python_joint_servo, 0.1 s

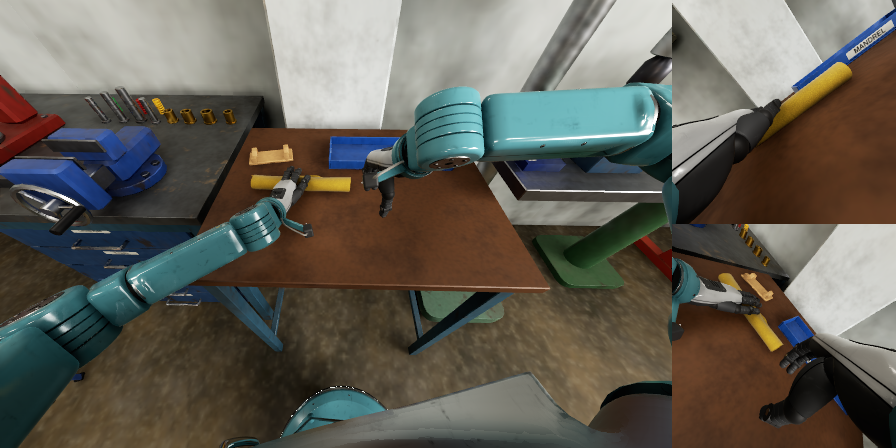R joints 110 50 -95 130 58 -81 82, 487 -165 946, 0 0 -100, 100 4 0, 62, tips 15 8 124, 21 85 125, 4 85 125. L joints 64 21 -73 97 2 -59 73, 616 2 825, 39 -21 -90, -89 16 -42, 27, tips 56 -104 73, 26 -141 100, 4 -151 104. Torso joints 222. Base. Camera 178 -15 1269, 62 -13 -78, -20 -98 0
right.servo_j([1.920, 0.871, -1.650, 2.275, 1.020, -1.417, 1.426])
right.gripper.move(0.062)
right.move_thumb(0.015, 0.008, 0.124)
right.move_index(0.021, 0.085, 0.125)
right.move_middle(0.004, 0.085, 0.125)
left.servo_j([1.118, 0.374, -1.279, 1.691, 0.031, -1.033, 1.279])
left.gripper.move(0.027)
left.move_thumb(0.056, -0.104, 0.073)
left.move_index(0.026, -0.141, 0.100)
left.move_middle(0.004, -0.151, 0.104)
torso.move(0.222)
base.move(0.000, 0.000, 0.000)

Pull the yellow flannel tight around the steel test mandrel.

right.servo_j([1.920, 0.871, -1.649, 2.274, 1.021, -1.416, 1.424])
right.move_middle(0.004, 0.086, 0.125)
left.servo_j([1.128, 0.355, -1.277, 1.644, 0.046, -1.011, 1.266])
left.gripper.move(0.029)
left.move_thumb(0.055, -0.104, 0.074)
left.move_index(0.026, -0.143, 0.097)
left.move_middle(0.005, -0.153, 0.102)
